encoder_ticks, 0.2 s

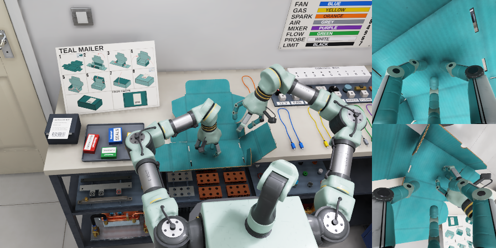R joints 105 32 -86 90 -100 103 119, 517 -88 998, 0 32 -95, 1 95 32, 59, tips 0 -37 147, 33 19 147, -32 19 147. L joints 84 18 -79 89 -131 112 126, 519 19 840, 1 -13 -99, -3 99 -13, 28, tips 0 21 146, 19 -11 146, -19 -11 146. Torso joints 245. Base. Camera -382 265 1977, 68 -10 -73, -10 -99 4
3247,2410,1070,3072,913,3224,3404,59,0,-37,147,33,19,147,-32,19,147,3000,2248,1147,3062,560,3321,3484,28,0,21,146,19,-11,146,-19,-11,146,245,0,0,2048

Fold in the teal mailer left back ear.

3297,2348,993,3040,865,3288,3390,59,0,-37,147,33,19,147,-32,19,147,2982,2250,1149,3060,557,3306,3483,35,0,31,149,20,-12,147,-20,-11,147,244,0,0,2048
